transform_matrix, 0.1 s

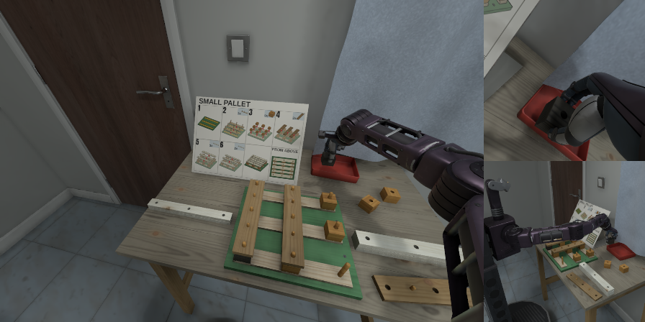R 675 -318 89, 0 0 -100, 97 -25 0, 35, tips 11 14 104, 20 61 105, 5 62 105, -9 36 47, -18 35 43. Base. Camera 139 -3 485, 79 0 -62, 0 -100 0
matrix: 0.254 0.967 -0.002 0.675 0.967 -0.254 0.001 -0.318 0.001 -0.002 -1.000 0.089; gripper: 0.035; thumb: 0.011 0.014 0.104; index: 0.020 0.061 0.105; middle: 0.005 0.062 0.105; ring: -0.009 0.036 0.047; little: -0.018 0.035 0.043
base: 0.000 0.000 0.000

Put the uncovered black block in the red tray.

matrix: 0.254 0.967 0.000 0.675 0.967 -0.254 0.001 -0.318 0.001 -0.001 -1.000 0.089; gripper: 0.020; thumb: 0.012 0.035 0.099; index: 0.019 0.050 0.103; middle: 0.004 0.051 0.102; ring: -0.009 0.035 0.047
base: 0.035 -0.012 0.000
